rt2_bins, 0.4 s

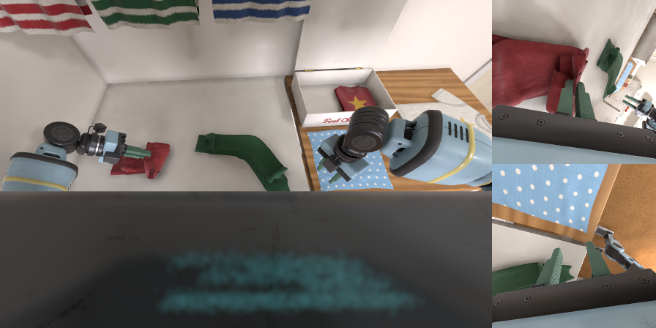R 379 -243 214, 0 0 -100, -84 -54 -1, 40. L 468 340 174, 17 -72 -67, 15 -66 74, 6. Base. Head 0 62. Camera 136 0 728, 47 0 -88, 0 -100 0

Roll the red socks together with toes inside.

0 128 128 128 128 128 128 163 127 141 120 134 130 135 245 128 128 128 128 128
